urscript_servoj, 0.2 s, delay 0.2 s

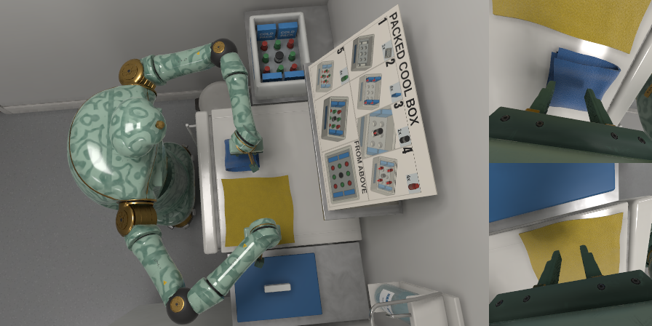R joints 146 55 -119 104 -103 108 -83, 525 -306 90, 0 0 -100, -100 -4 0, 35. L joints 125 10 -93 95 -108 109 -39, 490 -13 62, 0 1 -100, -100 -3 0, 54. Torso joints 156. Base. Camera 470 -306 1277, 1 21 -98, 100 -5 0
servoj([2.5565, 0.9659, -2.0706, 1.8201, -1.8064, 1.8824, -1.4521]) # right
rq_move(174) # right
servoj([2.1811, 0.1774, -1.6262, 1.6529, -1.8925, 1.8944, -0.6830]) # left
rq_move(130) # left
set_torso([0.156])
set_base([0.000, 0.000, 0.0000])

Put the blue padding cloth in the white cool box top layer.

servoj([2.5574, 0.9661, -2.0707, 1.8222, -1.8075, 1.8819, -1.4519]) # right
servoj([2.1476, 0.1845, -1.6352, 1.6786, -1.9115, 1.8647, -0.6516]) # left
rq_move(108) # left
